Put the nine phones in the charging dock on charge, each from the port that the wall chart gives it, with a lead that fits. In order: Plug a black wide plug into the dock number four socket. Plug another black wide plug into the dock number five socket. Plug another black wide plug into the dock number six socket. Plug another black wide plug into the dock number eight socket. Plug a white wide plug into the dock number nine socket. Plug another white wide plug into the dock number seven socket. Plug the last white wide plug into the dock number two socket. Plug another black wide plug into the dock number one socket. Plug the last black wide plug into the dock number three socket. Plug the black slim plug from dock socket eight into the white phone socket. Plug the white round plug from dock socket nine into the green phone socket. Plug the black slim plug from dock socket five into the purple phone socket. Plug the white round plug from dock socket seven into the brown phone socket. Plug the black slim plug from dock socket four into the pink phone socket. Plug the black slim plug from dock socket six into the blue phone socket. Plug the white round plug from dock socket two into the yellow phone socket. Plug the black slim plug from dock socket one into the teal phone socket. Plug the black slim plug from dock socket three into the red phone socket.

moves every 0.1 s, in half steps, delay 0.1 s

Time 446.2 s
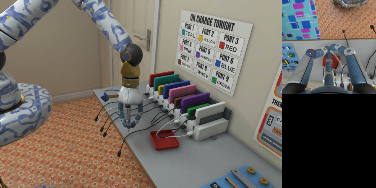C528 R495614405499599485510516598002t500496646i511505647m490504647e437502441

R514484516488464497500
R513488520488464497500i486494492
R513490522489464495500
R512492526489464495500
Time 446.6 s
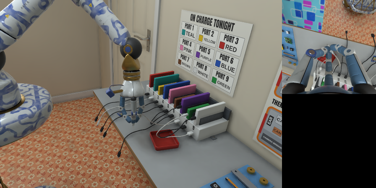C528 R498611408506597477484524596002t500496646i511505646m490504647e434501444

R512494526489466493500
R512494524489466493500
R512492524489464495500e480496520
R512492524489464495500
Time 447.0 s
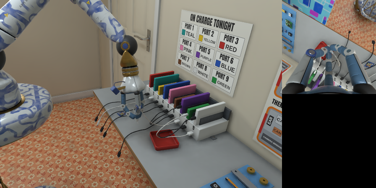C528 R501609413517595472461532586002t500496646i511505646m490504647e430499447

R512494524489466493500
R508496517493476496500
hold
hold
